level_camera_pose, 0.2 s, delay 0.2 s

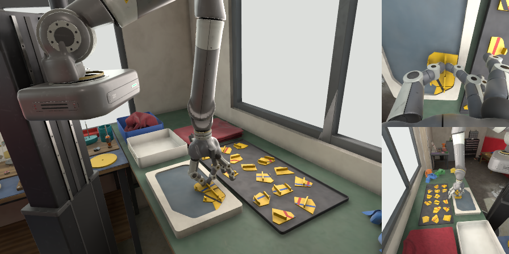R 14 506 750, 0 100 0, 91 0 42, 0, tips 0 -12 175, 30 95 176, 0 8 178, -30 94 176. Base. Camera 560, -3 36 93, 100 8 0
R503627437500600500591500542000t500500500i500500500m500500500r500500500 B500500500

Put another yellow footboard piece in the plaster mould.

R504628437500600500591500542000t500516492i500501500m500474486
